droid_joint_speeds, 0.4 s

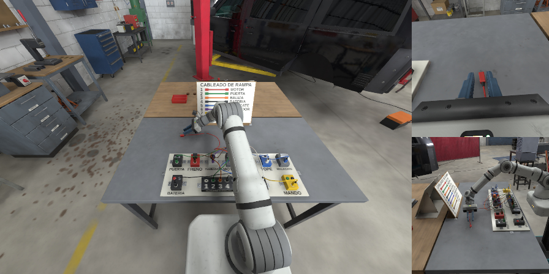R joints -9 64 69 67 65 54, 709 295 892, -7 84 -54, 100 8 -1, 24. Torso joints 528. Base. Head 0 46. Camera 4 150 1561, 70 0 -72, 0 -100 0

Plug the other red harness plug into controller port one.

[-0.05, 0.22, -0.29, -0.10, 0.11, 0.03, 0.78, 0.000, 0.000, 0.000, 0.000, 0.00, 0.00]
